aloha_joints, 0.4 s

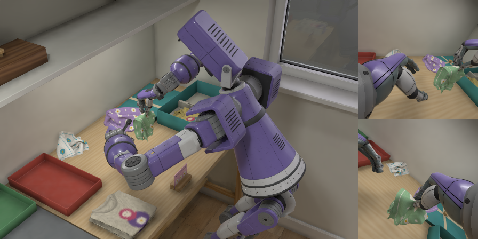R joints 119 31 -99 117 43 -76 87, 525 -14 198, 13 2 -99, 98 13 14, 0, tips 14 35 125, 21 48 125, 6 50 127, -13 47 122. L joints 85 70 -75 111 90 -24 43, 510 151 167, -5 -73 -68, -100 8 -1, 69, tips 15 -5 124, 21 -89 125, 4 -89 125, -13 -90 122. Torso joints 424. Base. Camera -515 1331 1281, 44 -70 -55, -85 -53 0
[1.484, 1.217, -1.302, 1.937, 1.565, -0.423, 0.746, 0.72, 0.015, -0.005, 0.124, 0.021, -0.089, 0.125, 0.004, -0.089, 0.125, -0.013, -0.090, 0.122, 2.082, 0.543, -1.727, 2.042, 0.757, -1.325, 1.519, 0.00, 0.014, 0.035, 0.125, 0.021, 0.048, 0.125, 0.006, 0.050, 0.127, -0.013, 0.047, 0.122, 0.424, 0.000, 0.000, 0.000]

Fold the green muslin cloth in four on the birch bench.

[1.315, 1.165, -1.190, 1.897, 1.926, -0.265, 0.498, 0.72, 0.015, -0.005, 0.124, 0.021, -0.089, 0.125, 0.004, -0.089, 0.125, -0.013, -0.090, 0.122, 2.082, 0.543, -1.727, 2.042, 0.757, -1.325, 1.519, 0.00, 0.019, 0.072, 0.108, 0.019, 0.029, 0.116, 0.005, 0.037, 0.120, -0.013, 0.048, 0.121, 0.424, 0.000, 0.000, 0.000]
